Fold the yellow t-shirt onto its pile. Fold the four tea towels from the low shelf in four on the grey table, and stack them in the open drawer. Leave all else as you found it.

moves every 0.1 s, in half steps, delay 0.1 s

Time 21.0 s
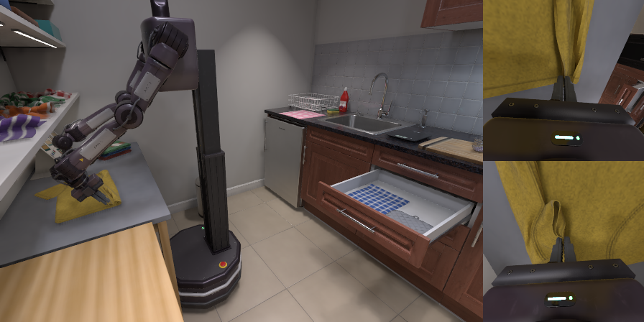C523 R293640524519597513420523445004e349544562 L350641468541586529571450549002e397543465

R502506500500500498500
R502504500 L504498501500500498500
R504502501 L504500501
hold
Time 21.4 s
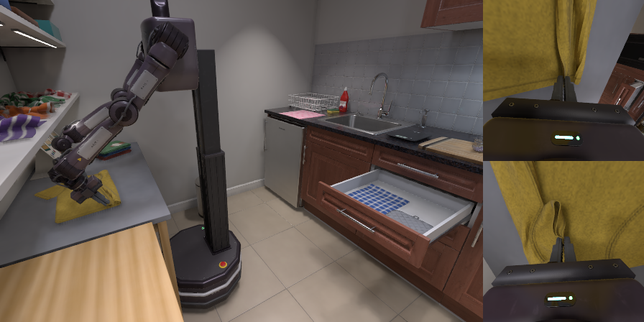C523 R293642523520597514420524445004e345541560 L349642468543585530570447548002e393540463

hold
hold
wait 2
L506494501
R505494503 L508494502e503502503
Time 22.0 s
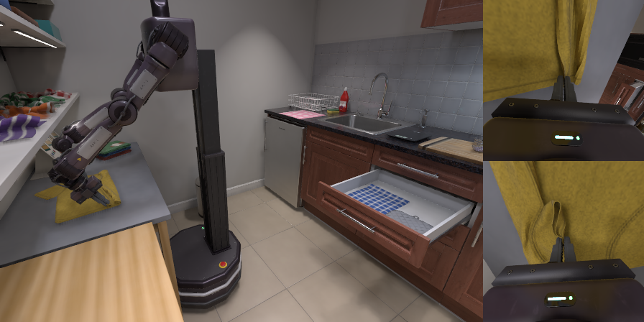C523 R293642524520597514420524445004e345541560 L349642468543585530570447548002e393540463

R507492504 L510494502e503504503
L507494504e498500500
Le494496499
hold
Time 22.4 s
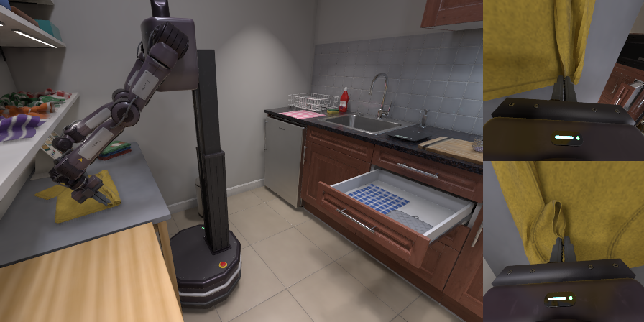C523 R293641524520597514420524445004e346542561 L350642468543585530570447548002e394541464

hold
hold
R504496501500500500509 L504496501500500500510
L506496501500500500504
R504496501500500500510 L506496501500500500507
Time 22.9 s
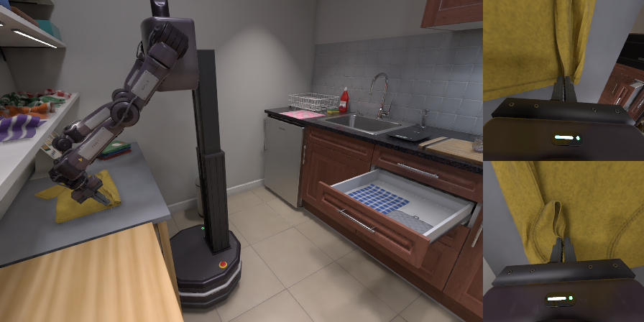C523 R293642524520597514420524445004e346542560 L350642468543585530570447549002e394541464

R503496503500500500506
hold
hold
hold
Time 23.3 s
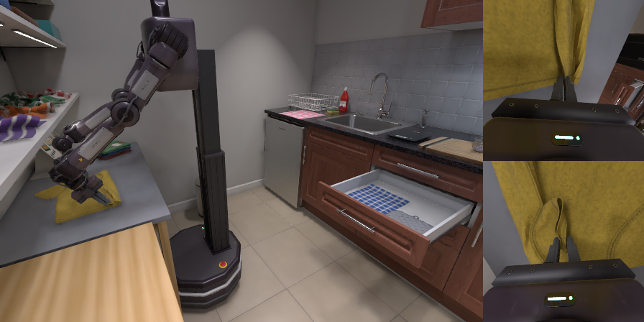C523 R293642524520597514420524445014e346542560 L350642468543585530570447548003e394541464

R504496501500500500496 L504496501
R504496501500500500497
hold
hold
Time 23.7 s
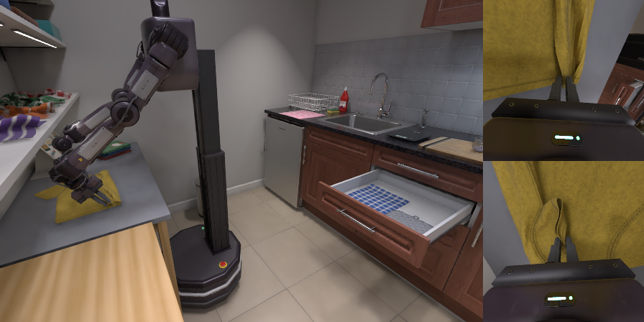C523 R293642524520597514420524445010e346541560 L350642468543585530570447549008e394541464

R506496501500500500509
hold
hold
hold
hold
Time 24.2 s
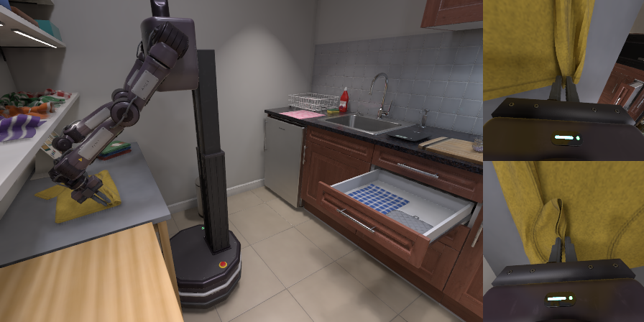C523 R293641524520597514420524445009e346542560 L350642468543585530570447548008e394541464

R504496501500500502507 L504496501500500500507
R502496500
hold
hold
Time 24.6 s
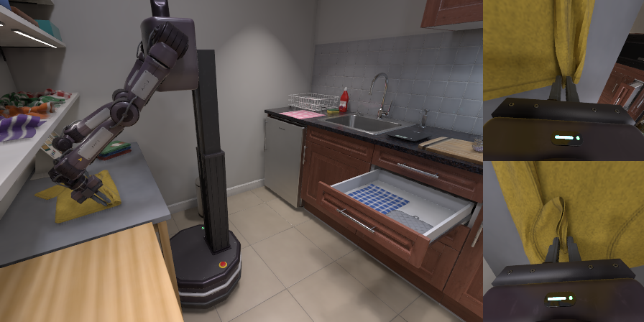C523 R293641524520597514420524445016e347542561 L350642468544585530570447548008e394541464

L504496501
hold
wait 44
R504496501500500500503 L504496501500500500503
R500494500 L500494498
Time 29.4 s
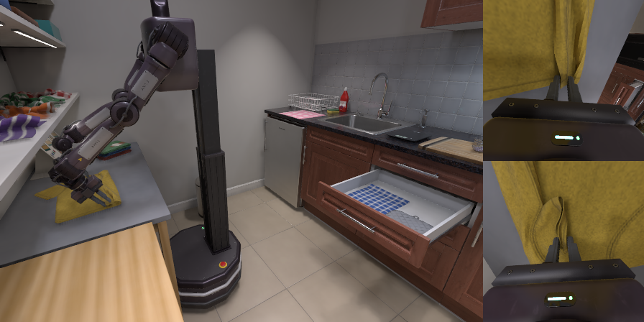C523 R293641524520597514420524445016e346542560 L350642468544585530570447548015e394541464

R495490497500500500507 L495490497500500500507
R493488494 L493488494
R493486494500500500503 L493486494500500500510
R493480494 L493482494
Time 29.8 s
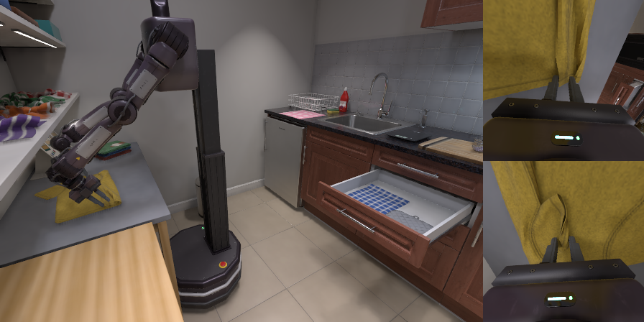C523 R292640523520597514420524445023e345540559 L348640467544585530570447548022e392539463

R493476494500500500503 L493476494500500500503
R493474494 L494472492
R493472494 L494470492
R495474495 L495474495
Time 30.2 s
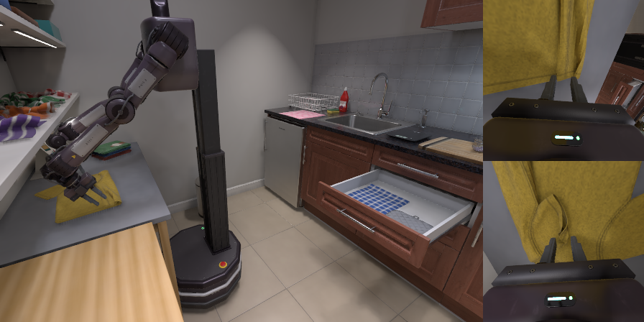C523 R289636521520597514420524445029e343538558 L346636465544585530570447548028e391538462

R497480497 L499480498
L502488500
R504494501 L504494501
hold
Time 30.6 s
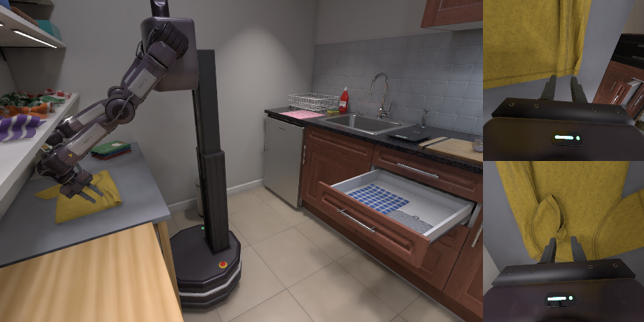C523 R287633520520597514420524445029e343538558 L344633464544585530569447549028e391538462

hold
R508498492497500503504 L501498488496500507504
R509500480496500507508 L497500472492500516508
R512502468494500509500 L494504457486500523500
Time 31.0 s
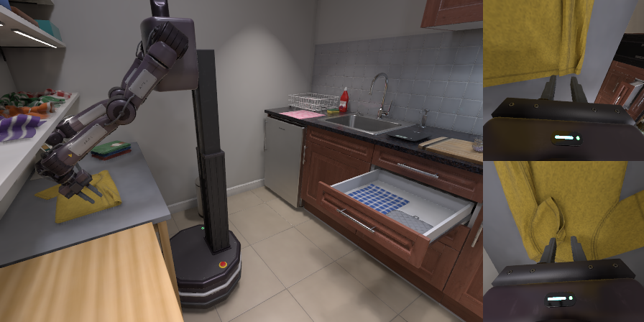C523 R288633518518598512420522444029e344539558 L343633462541587528571451550028e392539462

R512502460493500511513 L489506446481500526512
R511502455492500515500 L488504441481500528500
R511504457490500514504 L486504443480500530504
R510504459491500512500 L486504443480500530500
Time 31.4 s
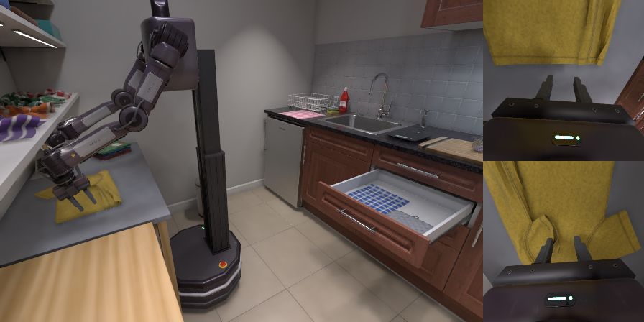C523 R290634509509599507418512443046e348542557 L341635450522596515579474555044e402546460

R510502459491500512500 L485504445482500529500
R511502466493500511500 L488502456486500523500
R506502477494500509500 L491500469487500517500
R503500488 L496498484493500511500
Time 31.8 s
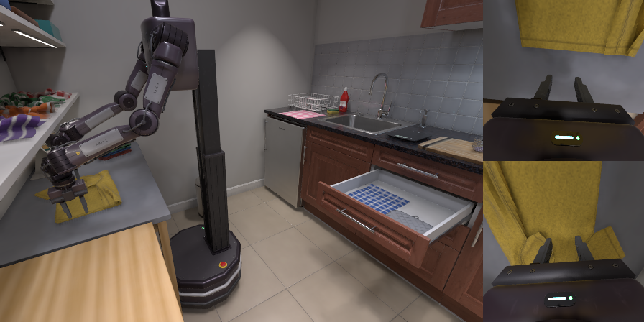C523 R291635500501600501418501443046e351544557 L337635438503600502582497557044e414549455

R502498500500500502503
R501498502500500500500
hold
hold
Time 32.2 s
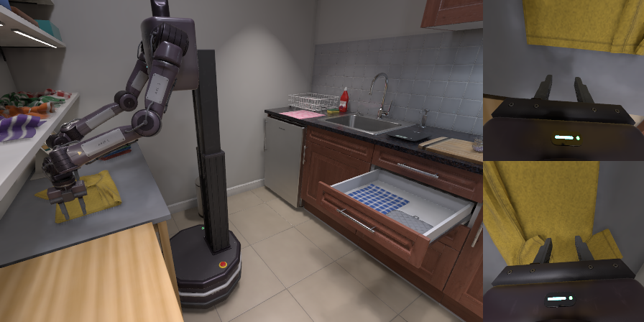C523 R292636499500600500418500443046e352544556 L337636437500600500582500557044e416550453

R503496503
hold
hold
hold
hold
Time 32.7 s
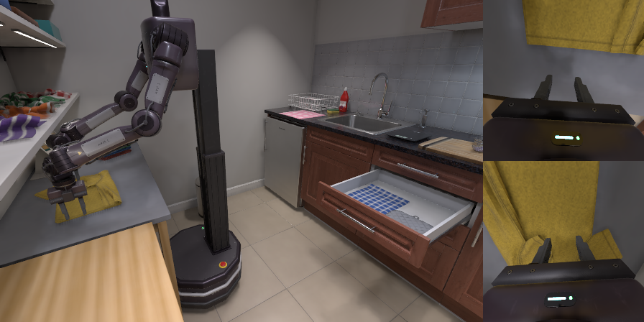C523 R292635499500600500418500443049e352544557 L337636437500600500582500557044e416550453

R501498502
R499500504 L500500502
L498500501
hold
hold
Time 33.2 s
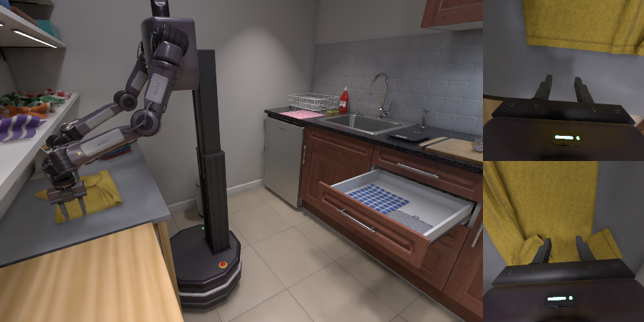C523 R291636500500600500418500443049e351544556 L337636437500600500582500557044e416549453

hold
R503496503e501500494
Re503506495 Le497506503
Re500512498 Le497512505
